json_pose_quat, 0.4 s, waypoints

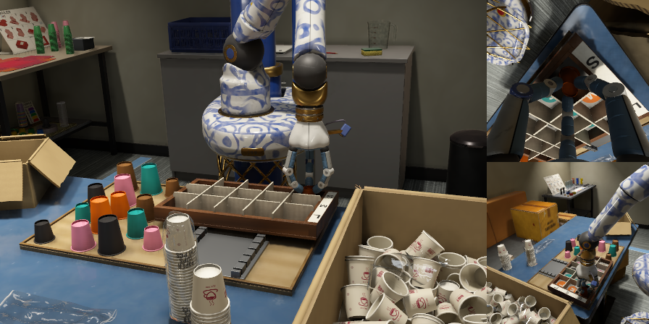R 431 189 69, 6 -1 -100, 100 0 6, 22, tips 0 -16 146, 16 9 146, -19 10 146. Base. Camera 1575 227 546, -93 -15 -34, -14 99 -4
{"arm": {"position": [0.431, 0.189, 0.069], "rotation": [0.025, 0.706, 0.707, 0.020], "gripper": 0.022, "thumb": [0.000, -0.016, 0.146], "index": [0.016, 0.009, 0.146], "middle": [-0.019, 0.010, 0.146]}, "base": [0.000, 0.000, 0.000]}

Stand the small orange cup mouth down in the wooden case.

{"arm": {"position": [0.431, 0.189, 0.067], "rotation": [0.025, 0.706, 0.707, 0.021], "gripper": 0.025, "thumb": [0.000, -0.018, 0.146], "index": [0.017, 0.010, 0.146], "middle": [-0.020, 0.010, 0.146]}}
